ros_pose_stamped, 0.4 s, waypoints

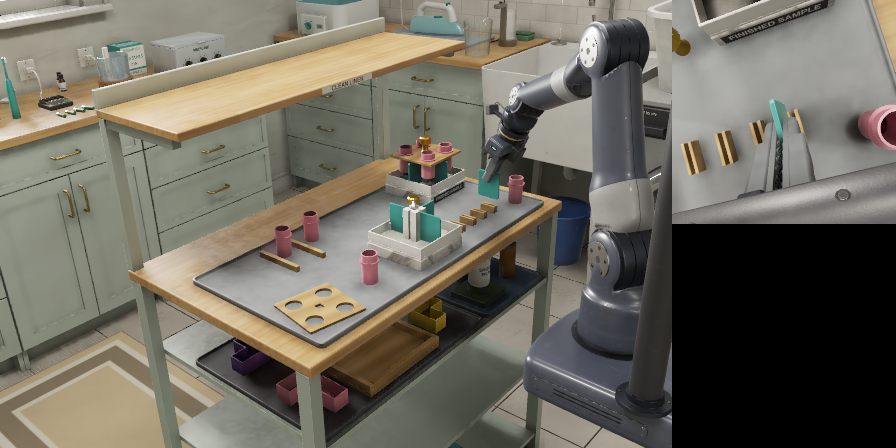R 503 -239 102, 42 0 -91, 0 -100 0, 3. Base. Camera -414 1158 761, 65 -63 -42, -71 -70 -5
pose: {position: {x: 0.5032, y: -0.2393, z: 0.1015}, orientation: {x: -0.977, y: -0.001, z: -0.215, w: 0.000}}
gripper: {position: 0.0029}
base: {forward: 0.0000, left: 0.0000, turn_left: 0.000}

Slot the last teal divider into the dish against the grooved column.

pose: {position: {x: 0.5086, y: -0.1477, z: 0.2097}, orientation: {x: -0.951, y: 0.222, z: -0.209, w: -0.047}}
gripper: {position: 0.0000}
base: {forward: -0.0001, left: 0.0000, turn_left: 0.000}
